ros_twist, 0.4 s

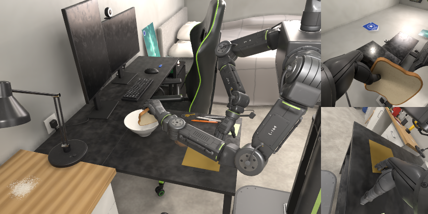R 288 27 18, -7 -5 -100, 58 81 -8, 81, tips 13 -10 103, 18 89 104, 4 90 105, -11 90 102, -24 88 86. L 634 92 192, 79 -40 -47, -30 41 -86, 9, tips 12 -27 104, 18 -49 105, 3 -49 105, -11 -44 102, -23 -46 92. Camera 248 959 772, 30 -80 -52, -95 -31 -7

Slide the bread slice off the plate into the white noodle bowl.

right_twist: {linear: {x: 0.000, y: -0.002, z: 0.000}, angular: {x: 0.00, y: 0.00, z: 0.00}}
right_gripper: {position: 0.081}
right_thumb: {thumb_x: 0.000, thumb_y: 0.000, thumb_z: 0.000}
right_index: {index_x: 0.000, index_y: 0.000, index_z: 0.000}
right_middle: {middle_x: 0.001, middle_y: -0.002, middle_z: 0.003}
right_ring: {ring_x: 0.000, ring_y: 0.000, ring_z: 0.000}
right_little: {little_x: 0.000, little_y: 0.000, little_z: 0.000}
left_twist: {linear: {x: 0.147, y: -0.122, z: -0.009}, angular: {x: 0.09, y: -0.09, z: 0.09}}
left_gripper: {position: 0.008}
left_thumb: {thumb_x: 0.000, thumb_y: 0.000, thumb_z: 0.000}
left_index: {index_x: 0.000, index_y: 0.000, index_z: 0.000}
left_middle: {middle_x: 0.000, middle_y: 0.000, middle_z: 0.000}
left_ring: {ring_x: 0.000, ring_y: 0.000, ring_z: 0.000}
left_little: {little_x: 0.000, little_y: 0.000, little_z: 0.000}
